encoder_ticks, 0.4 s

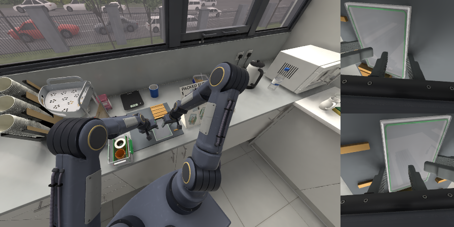R joints 32 27 8 116 5 19 -22, 438 -298 32, 32 27 -91, 14 93 33, 43. L joints -45 64 -10 85 24 23 3, 459 -211 32, 14 -45 -88, 31 87 -39, 37. Torso joints 585. Base. Head -35 49. Camera 36 -47 696, 54 -38 -75, -58 -81 0
2416,2354,2140,3372,2100,2263,1796,43,1532,2775,1930,3010,2316,2310,2079,37,585,0,0,2048,1645,2602

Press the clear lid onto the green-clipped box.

2408,2339,2141,3372,2102,2279,1802,42,1527,2769,1932,3005,2317,2318,2084,35,585,0,0,2048,1645,2602
